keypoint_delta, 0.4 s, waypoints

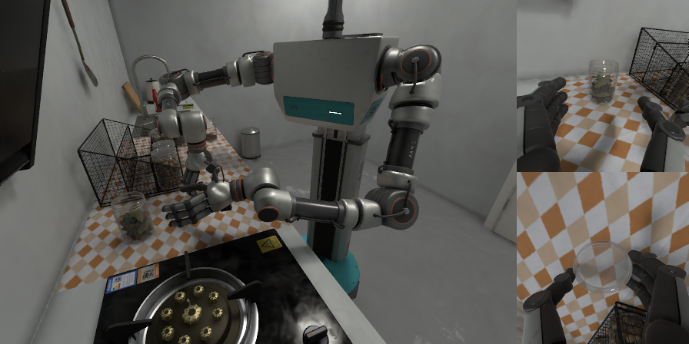R -211 434 730, 0 100 0, -66 0 -75, 81, tips 0 -49 145, 23 45 147, 0 49 147, -23 41 147. L -225 354 532, -99 16 -1, -1 0 100, 108, tips 0 64 145, 23 -62 147, 0 -62 147, -23 -62 147. Base. Camera 463, -2 46 89, 100 4 0

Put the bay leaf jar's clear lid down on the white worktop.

R500511500489499488509499511t500532495i500482498m500478498r500485498 L500500500500499505499500496t500500500i500500500m500500500r500500500 B500500500
